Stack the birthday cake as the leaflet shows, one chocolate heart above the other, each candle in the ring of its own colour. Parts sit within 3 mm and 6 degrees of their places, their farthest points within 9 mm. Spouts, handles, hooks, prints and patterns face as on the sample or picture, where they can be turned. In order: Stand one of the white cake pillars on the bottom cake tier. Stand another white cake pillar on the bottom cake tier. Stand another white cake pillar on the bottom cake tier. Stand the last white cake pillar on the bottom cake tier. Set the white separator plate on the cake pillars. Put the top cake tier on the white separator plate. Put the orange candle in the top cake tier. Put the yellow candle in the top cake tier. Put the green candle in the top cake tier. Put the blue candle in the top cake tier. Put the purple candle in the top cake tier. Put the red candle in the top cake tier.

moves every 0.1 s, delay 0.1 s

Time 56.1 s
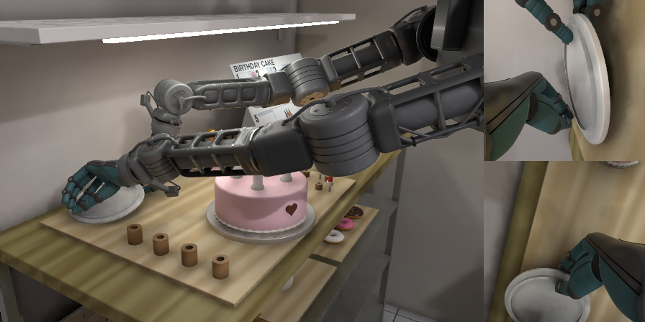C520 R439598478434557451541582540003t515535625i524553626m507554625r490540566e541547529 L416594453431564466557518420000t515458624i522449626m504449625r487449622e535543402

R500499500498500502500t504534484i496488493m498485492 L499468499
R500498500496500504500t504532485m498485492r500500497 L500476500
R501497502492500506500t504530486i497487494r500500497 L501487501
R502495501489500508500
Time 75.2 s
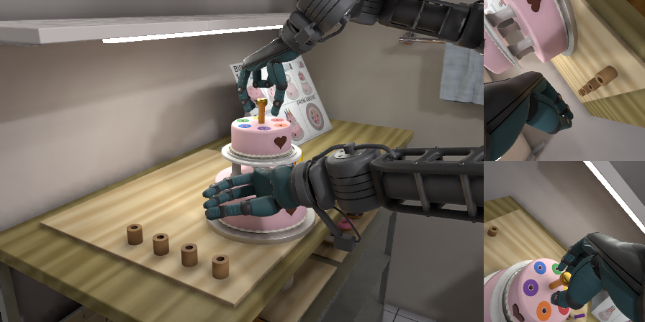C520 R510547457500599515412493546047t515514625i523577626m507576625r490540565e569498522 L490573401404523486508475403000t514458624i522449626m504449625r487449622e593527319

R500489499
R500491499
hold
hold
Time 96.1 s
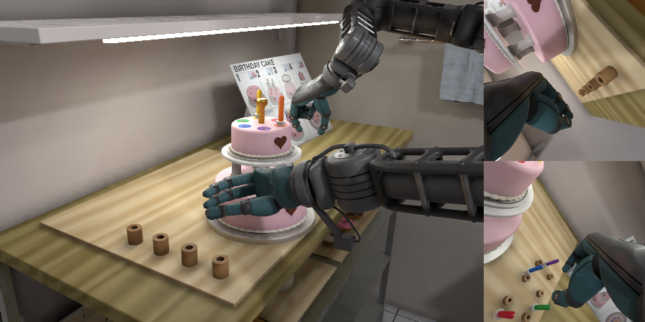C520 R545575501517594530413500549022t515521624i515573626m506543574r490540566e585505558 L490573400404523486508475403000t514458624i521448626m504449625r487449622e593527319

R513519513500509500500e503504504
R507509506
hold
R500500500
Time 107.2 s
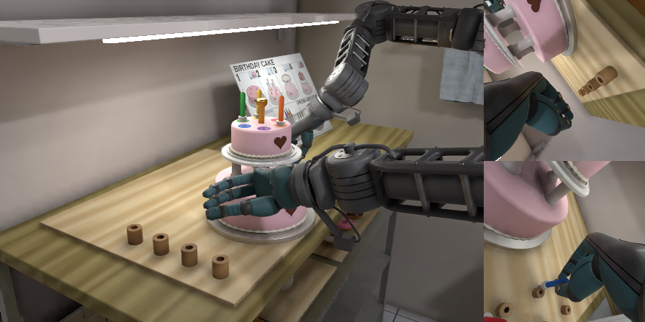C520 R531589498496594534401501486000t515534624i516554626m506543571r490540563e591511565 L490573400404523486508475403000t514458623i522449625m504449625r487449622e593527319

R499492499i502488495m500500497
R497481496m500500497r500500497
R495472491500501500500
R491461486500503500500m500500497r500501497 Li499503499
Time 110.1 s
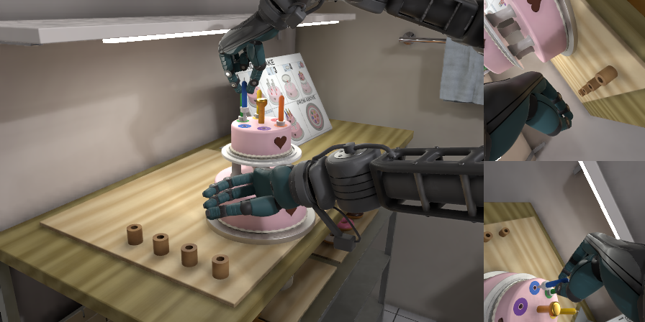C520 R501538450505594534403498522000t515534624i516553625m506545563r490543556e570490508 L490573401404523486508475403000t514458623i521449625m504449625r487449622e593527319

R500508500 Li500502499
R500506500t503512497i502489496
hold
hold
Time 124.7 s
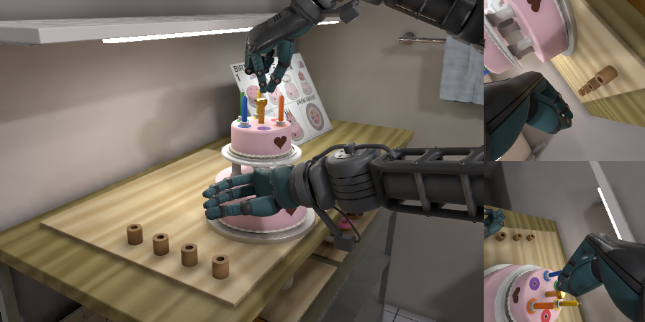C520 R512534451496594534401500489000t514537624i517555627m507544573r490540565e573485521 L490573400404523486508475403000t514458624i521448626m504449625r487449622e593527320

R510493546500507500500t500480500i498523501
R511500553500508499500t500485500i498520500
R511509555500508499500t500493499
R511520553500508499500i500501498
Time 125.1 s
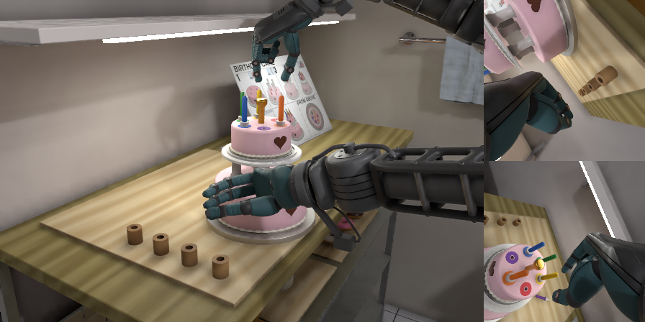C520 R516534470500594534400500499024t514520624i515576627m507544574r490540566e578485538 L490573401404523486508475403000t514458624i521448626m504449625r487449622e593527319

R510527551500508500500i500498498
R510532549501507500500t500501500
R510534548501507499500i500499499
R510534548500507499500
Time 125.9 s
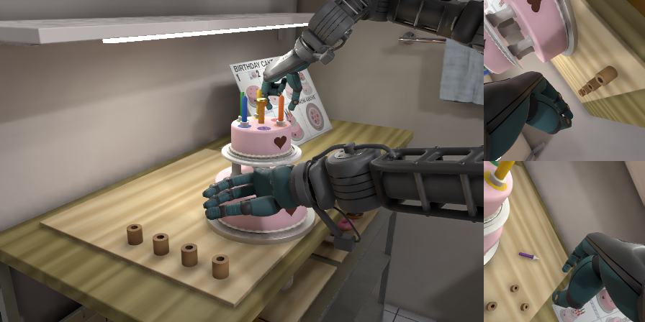C520 R524560510507594533402501520022t515521624i515572625m507544574r490540566e594498566 L490573401404523486508475403000t514458624i521448626m504449625r487449622e593527319

R504515523500504500500
R502508511
hold
hold
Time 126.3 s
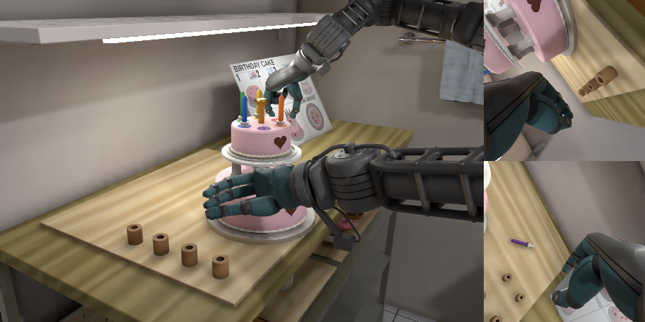C520 R526564516508594533403501523022t515521624i515572625m507544574r490540566e597500569 L490573400404523486508475403000t514458624i521448626m504449625r487449622e593527319

hold
Rt501499501i500502501
Rt500492502i499510502
Rt500481502i499521501
Rt500473499i500525499
Rt501475497i501523497
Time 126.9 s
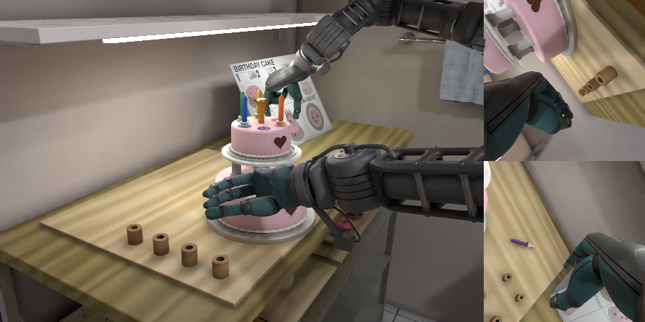C520 R526564516508594533403501523048t515504626i514592627m507544574r490540566e597500569 L490573401404523486508475403000t514458624i521448626m504449625r487449622e593527319

hold
Rt500492498
hold
hold
hold
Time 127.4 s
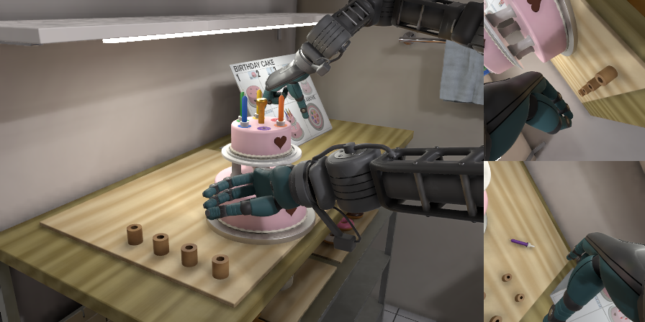C520 R526564516508594533403501523070t515488623i515603625m507544574r490540566e597500569 L490573401404523486508475403000t514458624i521448626m504449625r487449622e593527319

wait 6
R496504498499498500500t500515501i500489501 L499496505502499497500
R491510496498495499500t500517500i500488501 L497492512505499494500
R482518493497491499500t500515497i500488499 L495485522508498489500
R475525491496488499500t500510492i500490491 L493481529511496485500
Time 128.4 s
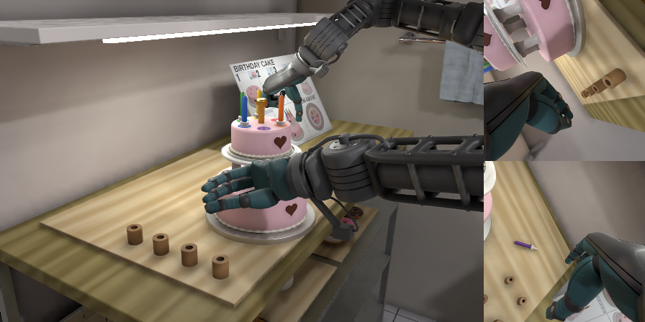C520 R520570514507595530401502514047t515505622i515590625m507544574r490540566e596501568 L489570407407535486508483402000t514458624i521448626m504449625r487449622e590523322

R470531488494485499500t501511484i500488483 L491475536514495481500
R467535487493483499500t501510486i501489484 L490473539516495478500
R466537486493482500500t501511490i501490490 L489471541517495477500
R466538486493482500500t499502498i500500501 L489473540517495477500
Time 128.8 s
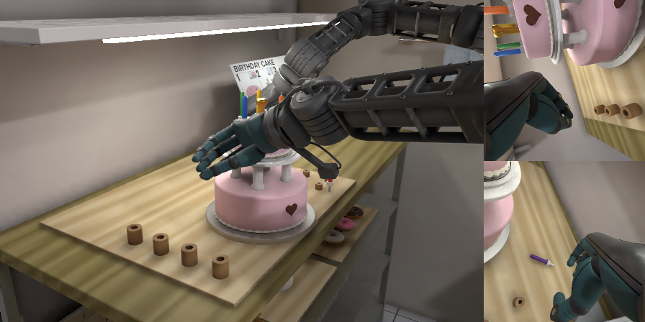C520 R509582509503597524400505494029t516516608i516577608m507544574r490540566e591508565 L485561421421560490512499401000t514458624i521448626m504449625r487449622e579509333

R469536487493484500500t500505498i500497498m500500498r500500498 L490477540517494478500
R472532489494486500500t500500499i500498499m499500500r500500501 L490481540517494478500
R479524492496489500500t500503499i501494497r500500499 L490492541517495477500
R486516495497492500500t500502500i500498500m500500501r500500501e492506492 L489501541518495477500
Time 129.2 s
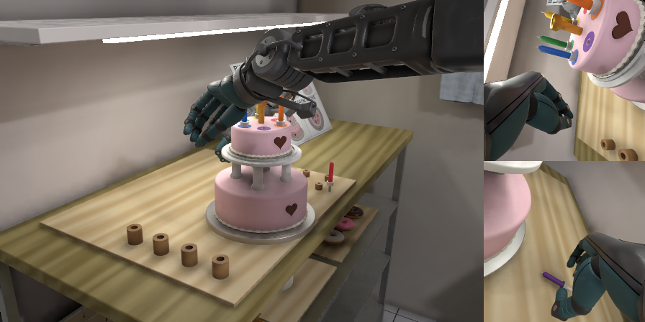C520 R497596504500599517404504473024t516519606i517573607m506544573r490540566e585515559 L482554438444583502523517404000t514458624i521448626m504449625r487449622e571503347

R494508497t500501500i500498500e495502495 L490513540518495477500
Rt501501500i500501501r500500501 L490518540517495478500
R500501500i500498500 L491521536516495480500
Ri500501500 L491519532514495483500
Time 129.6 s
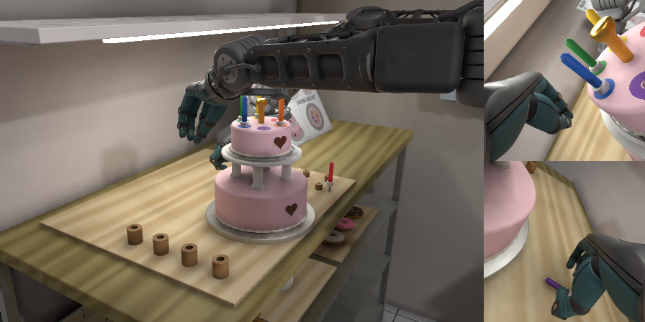C520 R496598503499599515405504470021t517521606i517572608m506544574r490540566e584515558 L479561455472594520537530412000t514458624i521448626m504449625r487449622e564515363

R500500500 L493514523510496487500
Ri500501500 L495509515507498492500
L498505507504499496500
hold
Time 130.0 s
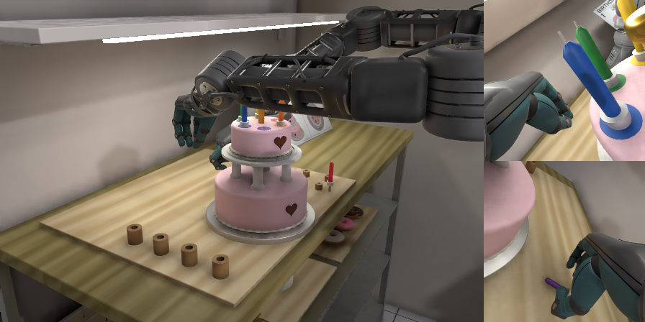C520 R496598503499599515405504470021t517521606i517572608m506544574r490540566e584515558 L477565463484594530545534417000t514458624i521448626m504449625r487449622e563522372

hold
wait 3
L499500500
hold
hold
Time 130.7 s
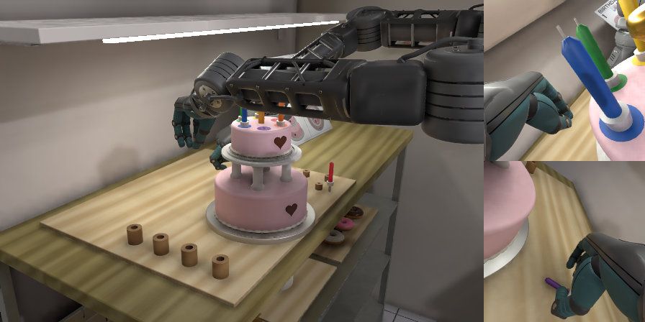C520 R496598503499599515405504470021t517521606i517572608m506544574r490540566e584515558 L477565463484594530545534417000t514458624i521448626m504449625r487449622e563523372

L500499500
hold
R500501500t500505500i500495500
R501506499499499500500
R502513499
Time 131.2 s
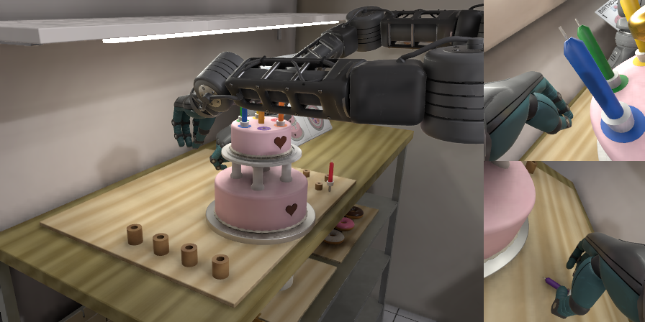C520 R496599503499599514405504470016t517524606i517569608m506544574r490540566e584515558 L477565463484594530545534417000t514458624i521448626m504449625r487449622e563522372

R501518500i500495500 Lt500498499
R500518500500499500500t500501500i500495500
R500515500t501502500i501495500
R500511500t501503500i501495500 Lt501497499
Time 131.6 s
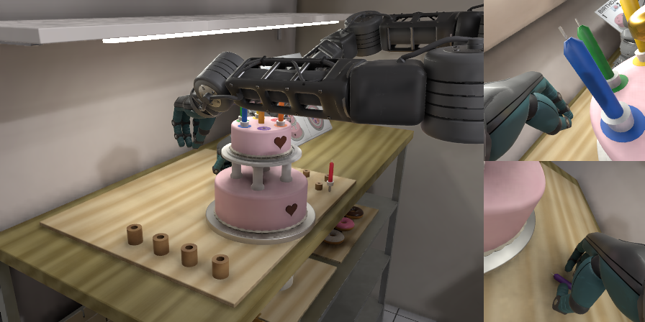C520 R496606503499599514405504469011t517527607i518564608m506544574r490540566e584519557 L477565463484594530545534417000t514458624i521449625m504449625r487449622e563522372

R500506500t501504500i501495500
Rt500504500i500495500
Rt500504500i500495500
Ri500495501
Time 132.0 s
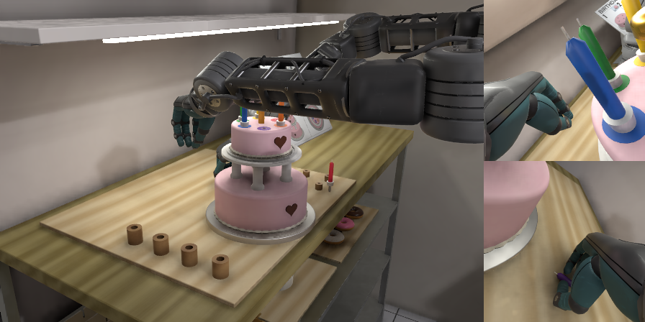C520 R496607503499599514405503469004t518531607i518558607m506544574r490540566e583519557 L476565463484594530545534417000t514458624i521449625m504449625r487449622e563522372

R501502501t500503500i501496501
Rt500503500i501496501
Rt500500499i500499499
Rt500502498i500498498m500500499r500500499
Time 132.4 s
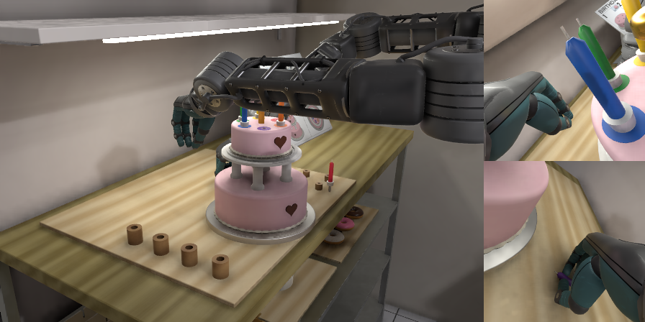C520 R495606503499599514405503469001t518534607i519555608m506544574r490540566e583519557 L476565463484594530545534417000t514458624i521449625m504449625r487449622e563522372

Rt500504497i500496497m500500497r500500497
R502499501t501506497i501495497
R501496501i501495498m500500497r500500497
R501492500i501494498m500500497r500500497
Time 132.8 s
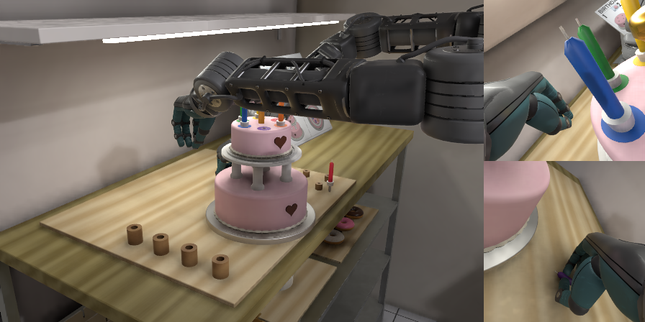C520 R496606503499599514405504469000t518535605i519555607m507544571r490540563e584519557 L477565463484594530545534417000t514458624i521449625m504449625r487449622e563523372

R500489500m500500497
R500487500t500505498i501493497m500500497r500500497
R500488500
R500492500m500500497r500501497
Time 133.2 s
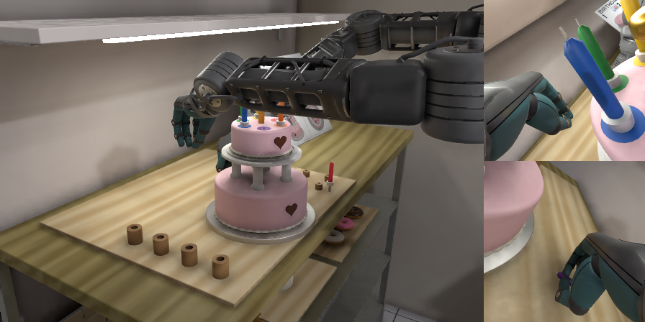C520 R496601503499599514405504469000t518535606i519554608m507544567r490540560e584517558 L477565463484594530545534417000t514458624i521449625m504449625r487449622e563522372

hold
hold
Rm500501497r500501498
R500500500 L500500499
R503498501496502500500 L498501494501499500500e501498495
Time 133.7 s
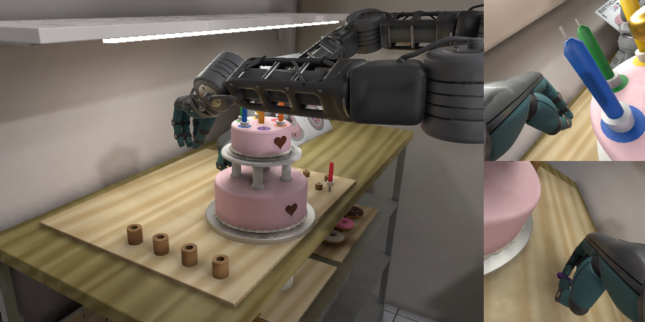C520 R496601503499599514405504469000t518535606i519554608m507544564r490542557e584517558 L477565463484594530545534417000t514458624i521449625m504449625r487449622e563522372

R508496502491503500500 L496501486502497499500
R515493505484505501500 L494500475504496499500
R521491506479507501500 L494501466506494498500
R525490508475509501500 L498503455509491497500t501496499
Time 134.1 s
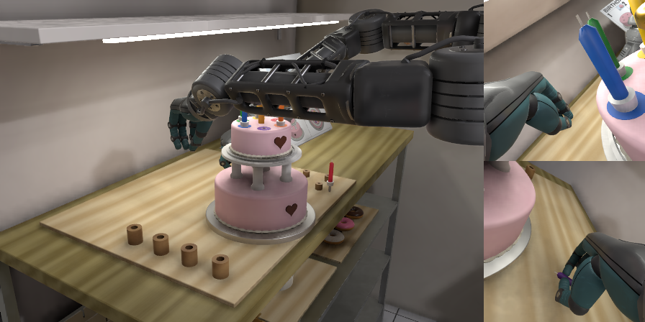C520 R500598504498600498404498474000t518535606i519554608m507545563r490542556e592518567 L475565455483593533548537421000t514458624i521449625m504449625r487449622e564524364

R526489507473509501500 L504504450511489496500e517507450
R526489508472509502500 L514506448513487496500e524505442
R526489508472509502500 L525507452514486496500e531504440
R527490508473509501500 L537509457515485496500t501497499e535496441
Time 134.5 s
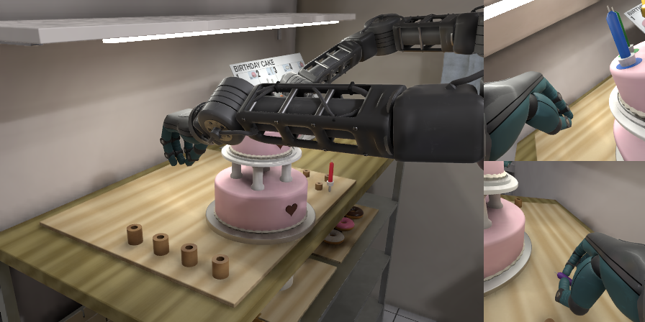C520 R510593506494592462401489489000t518535606i519554608m507545563r490542556e609521578 L478566436481587545563546437000t514458624i521448625m504449625r487449622e574526341

R526490507473509501500 L545510464516485495500e535482448
R524492506475508501500 L546509474515487495500e528469462
R521493505478507502500 L543508483513489496500e521468474
R518495504480506501500 L540507491511490497500e518478483
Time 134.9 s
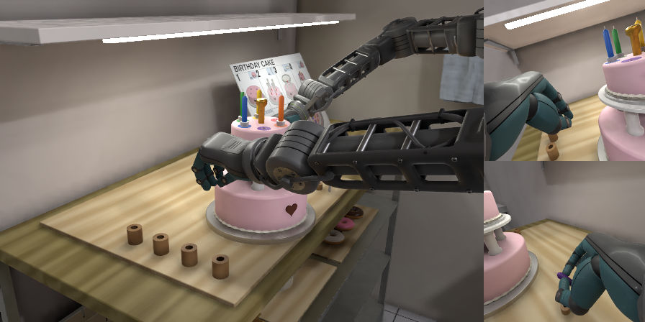C520 R521588508484570430401486508000t518535606i519554608m507545563r490542556e623523584 L498570422475576560577553465000t514458624i521448625m504449625r487449622e586515324

R517497503483506501500e524512505 L536509494508490497500e515489486
R515497503485505501500 L533509498507492497500e512496489
R515498503485505501500e513507501 L531507500507494498500e511500491
R517497504482506501500e518505502 L537508504508493497500e511505491
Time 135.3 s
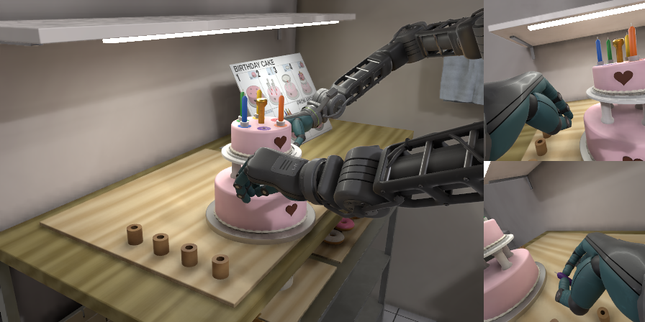C520 R528586509478552417402488519000t518535606i519554608m507545563r490542556e632527586 L512574421470570565583553481000t514458624i521448625m504449625r487449622e592513319

R521498505478508501500 L548511508511490497500e514515489
R527501506474509501500 L555515514512488496500e511526492
R527502506474509502500 L553517521512488496500e499530503
R521502504479507502500 L545517529511489497500e483529517
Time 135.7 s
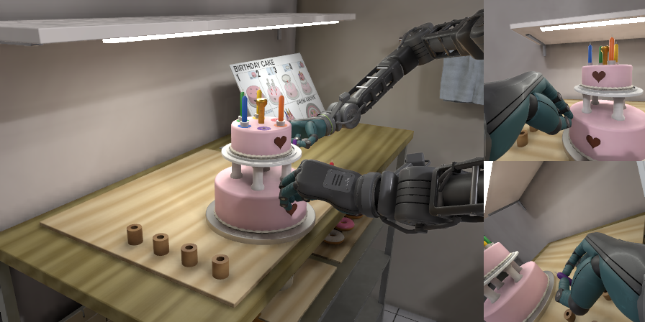C520 R537584511467522408406495533000t518535606i519554608m507545563r490542556e638527587 L532579426462561570587550503000t514458624i521448625m504449625r487449622e595521317

R514502502484505501500 L537518537511490498500
R508501502491503500500 L531518539510491498500
R504501501496501500500 L525517537508492497500
R501501500 L518513529506494498500
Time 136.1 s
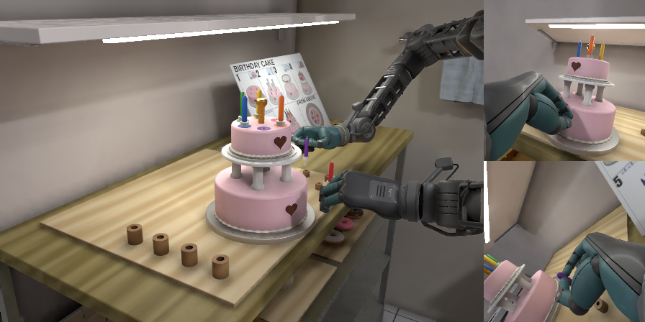C520 R541584511462507408408500538000t518535606i519554608m507545563r490542556e639529587 L545585439455553572587546520000t514458624i521448625m504449625r487449622e585536330

L512509520504496499500e488520525
Rt501505499i502493496r500501499 L506505512
L502502505501499500500
hold
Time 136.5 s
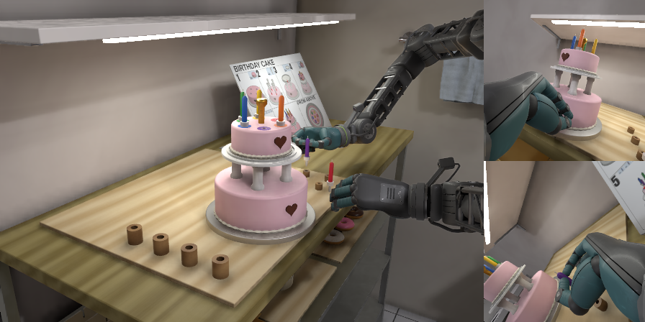C520 R541584511462507408408500538000t518535606i520554608m507545563r490543556e639529587 L549588447452550572586543526000t514458624i521448625m504449625r487449622e581542337

hold
hold
R500501500499500497500
R500502500498500494500
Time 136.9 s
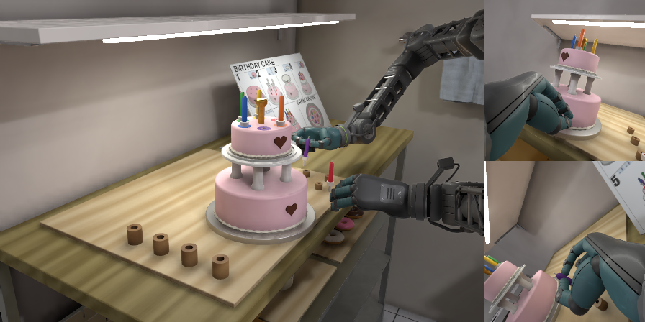C520 R541584511462507408408500538000t518534607i521553608m507545563r490543555e639529587 L549588447452550572586543527000t514458624i521448625m504449625r487449622e581542337

R500505500497500493500
R500507500498500494500
R501510500
R501511500
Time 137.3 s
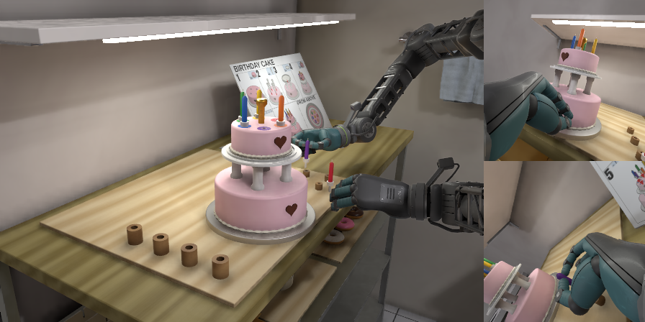C520 R541587511463507408408510538000t518534607i521553608m507545563r490543555e639529587 L549588447452550572586543527000t514458624i521448625m504449625r487449622e581542337

R500511500
R499508500499500500500
R500505500
Rt502506497i500494495
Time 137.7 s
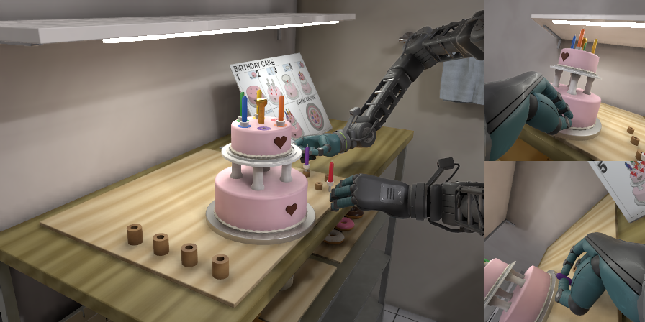C520 R541590511463507407408510538000t518534607i521553608m507545563r490543555e638531586 L549588447452550572586543527000t514458624i521448625m504449625r487449622e581542337

R500500500
hold
Rt501504498i500495496
Rt500501500i500498499
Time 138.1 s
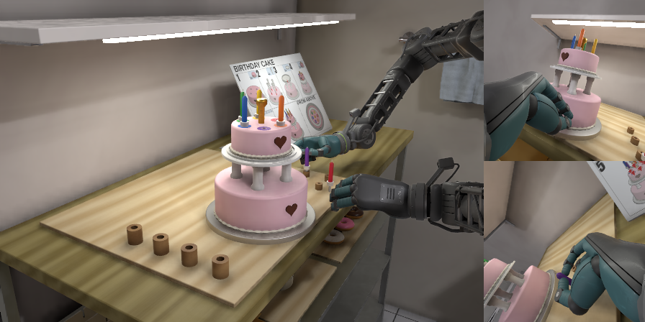C520 R541590511463507407408510538000t518534606i521554608m507545563r490543555e638531586 L549588447452550572586543527000t514458624i521448625m504449625r487449622e581542337

R501500501t500499500i500501500
Rt500496501i500503500
R501499501t500494501i500505500
R501498503t498484500i499520499m500499505r500498505
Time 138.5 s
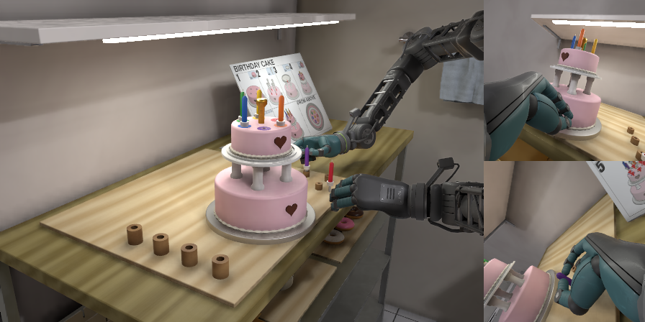C520 R541590512463507407408510538005t518531607i520557608m507545563r490543555e638531586 L549588447452550572586543527000t514458624i521448625m504449625r487449622e581542337

R502495506t497484502i497523501m500499506r500497506
R504491511501500499500t498489501i496518501m500500507r500497507
R505489514502500498500t499494500m500500506r500499506
R504492510502500498500t500498500i498502501m500500505
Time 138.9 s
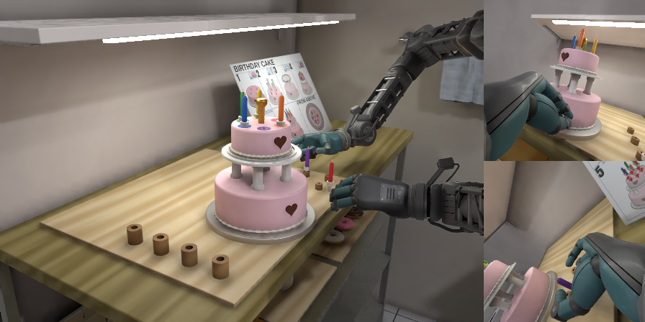C520 R543587516463509408408511538031t516516609i517579609m507544570r490540563e641526587 L549588447452550572586543527000t514458624i521448625m504449625r487449622e581542337

Rr500500503
Rm500500502
Rr500500501
hold
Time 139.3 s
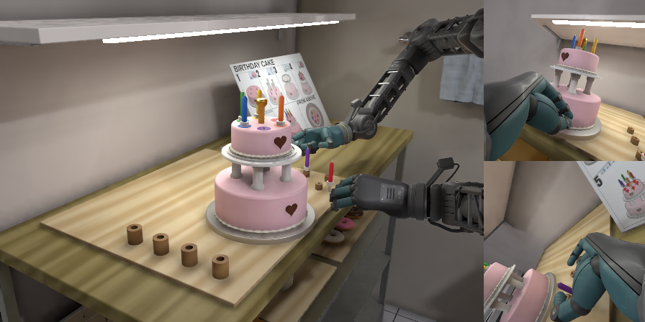C520 R543586516463510408408511538032t516514609i516579609m507544574r490540566e642525587 L549588447452550572586543527000t514458624i521448625m504449625r487449622e581542337

Ri500501501
Rt501496506i499506508
Rt501488513i498515514
Rt499479514i499519513
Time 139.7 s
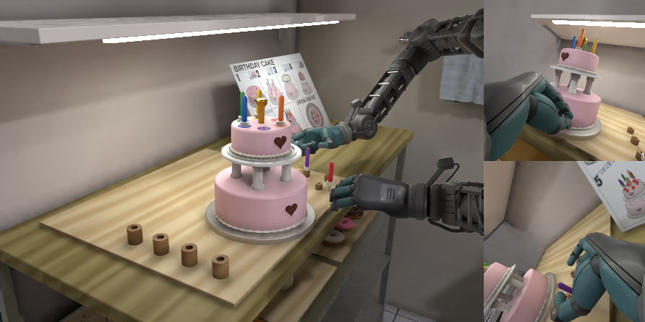C520 R543586516463510408408511538040t517510615i515587618m507544574r490540566e642525587 L549588447452550572586543527000t514458624i521448625m504449625r487449622e581542337

Rt500479509i501519506
Ri501511501
Rt500495500
Rt499497499
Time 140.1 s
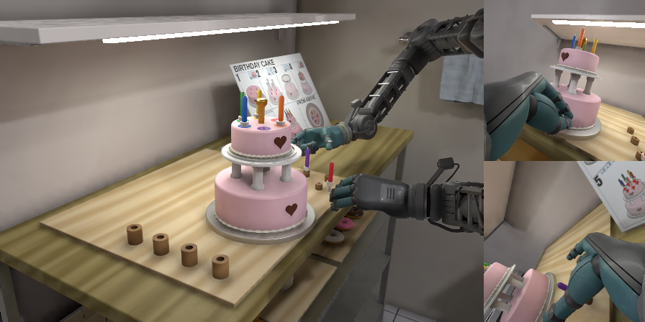C520 R543587516463510408408511538070t516490624i515606624m507544574r490540566e642525587 L549588447452550572586543527000t514458624i521448625m504449625r487449622e581542337

hold
R500498500501500500500t499513501i500490502
R500496500504499500500t499516501i500488501
R500491500509496501500t500515501i500488501
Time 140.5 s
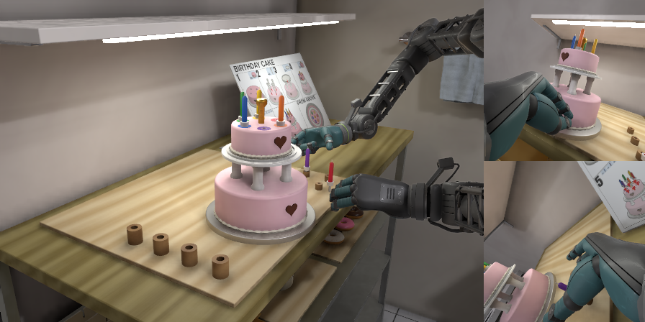C520 R543586516463512408408511538056t515499625i515597626m507544574r490540566e642524588 L549588447452550572586543527000t514458624i521448625m504449625r487449622e581542337

R499487499515494501500t500511500i500494499
R499485498519493502500t500513500i500491499
R499485497523491502500t500513500i500489500
R499488496525490502500t500511500i500488500
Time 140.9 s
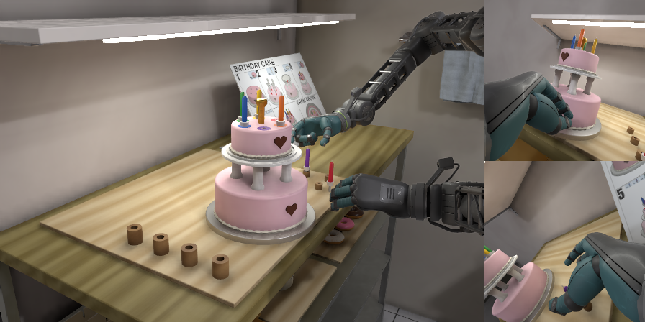C520 R543581516472535410404499529035t515514625i515585625m507544574r490540566e646518588 L549588447452550572586543527000t514458624i521448625m504449625r487449622e581542337

R499491496525490502500t500508500i500488500
R499495496522492502500t500501500i500497500
R499497497517494501500t500499500i500497500
R500498497512496501500t500500499i500497500e496493500 Le500500500
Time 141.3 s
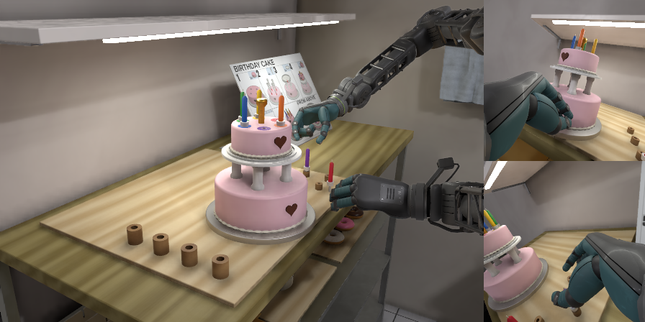C520 R543580515481561423402489516026t515519625i515576626m507544574r490540566e647515588 L549588447452550572586543527000t514458624i521448625m504449625r487449622e581542337

R500499498509496501500t500505499i500492499m500500499r500500499
R500500499509496501500t500502500i500498500m499500500r500501500e494492500 Le500500500
R499498498511496501500t500506499i500495499m500500499r500500499
R500498496516494501500t500501500i500499500m500500501r500500501
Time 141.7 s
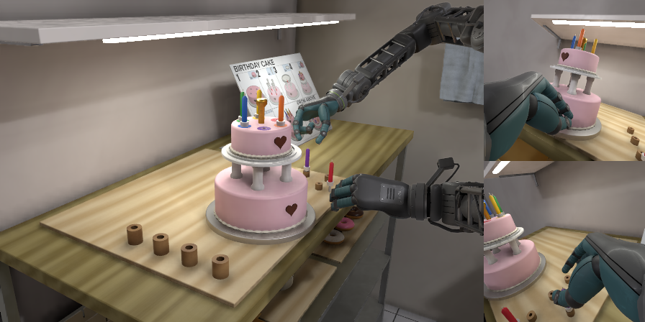C520 R543580514484571431401487509020t515522624i515571625m506544573r490540565e645512588 L549588447452550572586543527000t514458624i521448625m504449625r487449622e581542337

R499496494521491502500t500499500i500501500
R499498494525490502500
R500499493526490502500
R500498493525491502500
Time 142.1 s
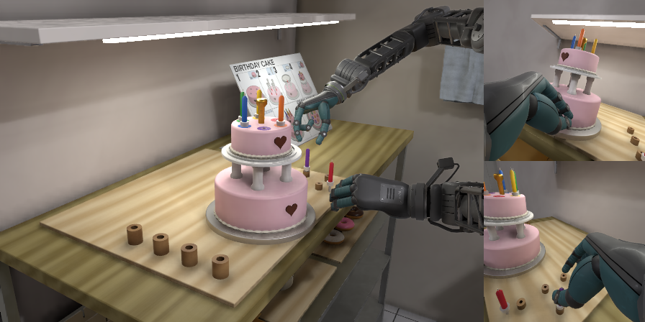C520 R543580513489589457402483491021t515521624i515572625m507544574r490540566e643517588 L549588447452550572586543527000t514458624i521448625m504449625r487449622e581542337

R500498492525490502500
R500500493526490502500e486539494
R500500493526490502500
R500501493525491502500
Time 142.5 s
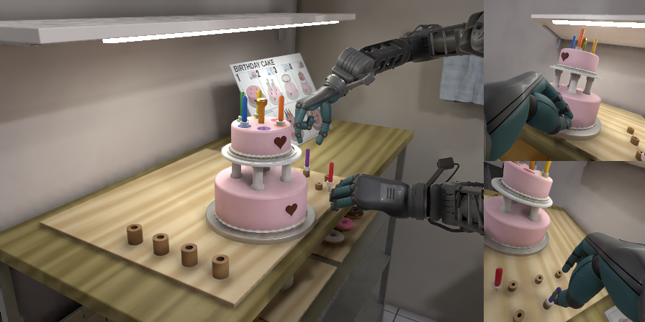C520 R543580512489599494405488470021t515521624i515572625m507544574r490540566e638532586 L549588447452550572586543527000t514458624i521448625m504449625r487449622e581542337

R500500493525491502500
R501500494524491502500
R501500495521492502500
R500501496516494501500
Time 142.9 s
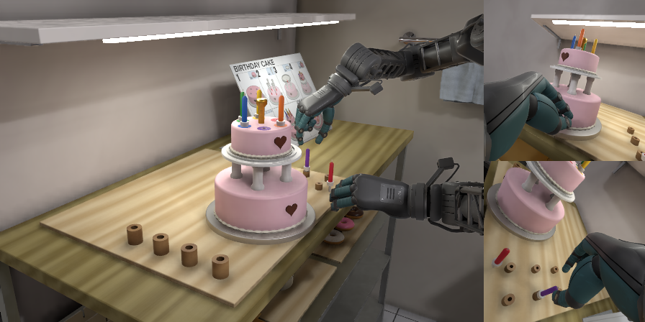C520 R543579510485597521410496457021t515521624i515572625m507544574r490540566e629543581 L549588447452550572586543527000t514458624i521448625m504449625r487449622e581542337

R500501498510496500500
R500501499505498500500
hold
R500500500
